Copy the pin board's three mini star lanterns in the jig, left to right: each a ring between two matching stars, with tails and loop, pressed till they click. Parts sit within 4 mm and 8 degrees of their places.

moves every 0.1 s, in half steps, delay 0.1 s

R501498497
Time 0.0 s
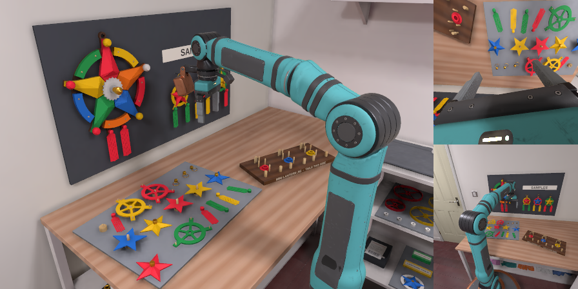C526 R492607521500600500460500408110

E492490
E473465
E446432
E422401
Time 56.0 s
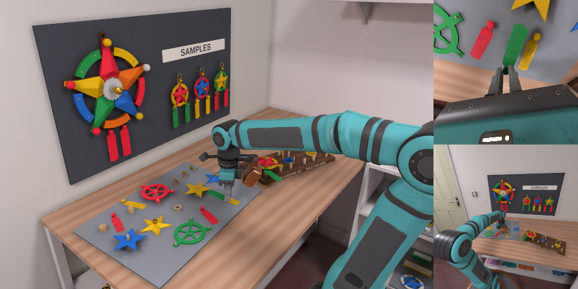C526 R509663484500600500511500599013

R536468534500462500500
R532478530502458500500
R528488528502458500500
R528490526502458500500
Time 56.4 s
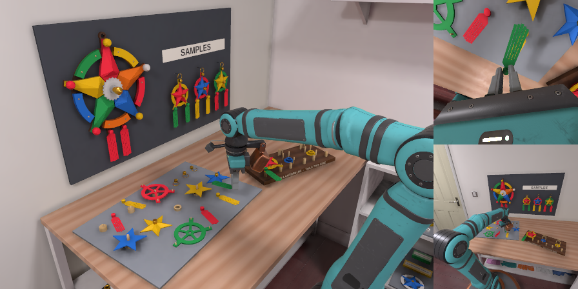C526 R515658490500600500486500599013

R527494526500458500500
R527494526500456498500
R528496527501456498500
R527496527502456501500
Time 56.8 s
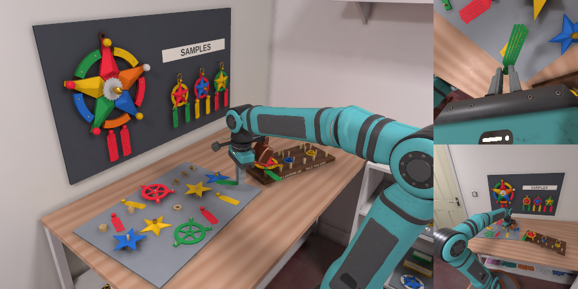C526 R520657496500600500456500590013

R528498526502458501500
R527498526500458500500
R529498525501458498500
R527498527500456500500
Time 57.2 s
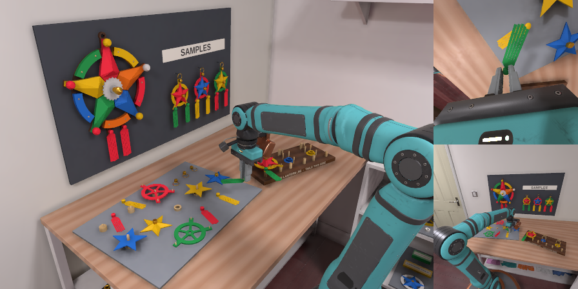C526 R524657500500600500436500577013

R528498526500456500500
R527498526500458500500
R528498526501458499500
R527498525503458500500
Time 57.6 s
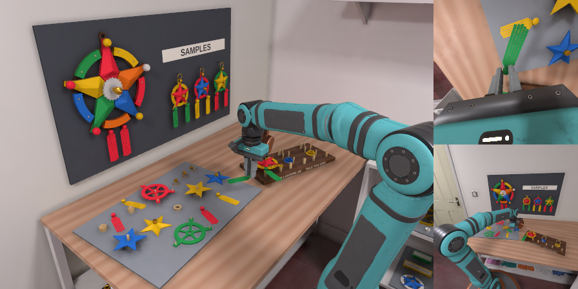C526 R529657505500600500418500557013

R527498525502456499500
R527498526500456500500
R527498527500456500500
R528498525500458500500
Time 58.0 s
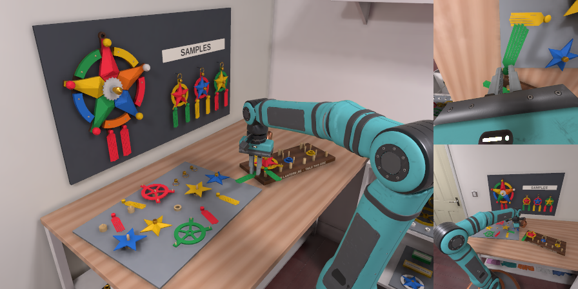C526 R534657510500600500405500531013

R527498525500458500500
R527498526500458500500
R527498525502456500500
R527498525502456500500
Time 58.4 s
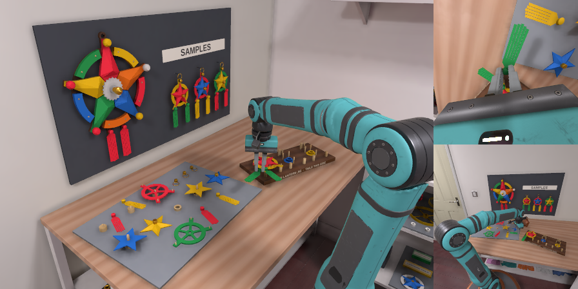C526 R538657515500600500400500504013

R527498525502458500500
R527498527500458500500
R528498527500458500500
R528498527500456500500
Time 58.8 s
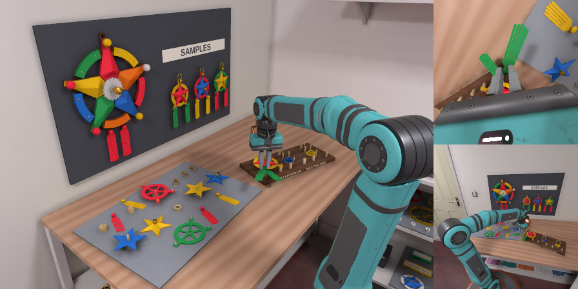C526 R544657521500600500404500474013

R527498525500456500500
R528498525500458500500
R527498525501458498500
R527498526503458499500
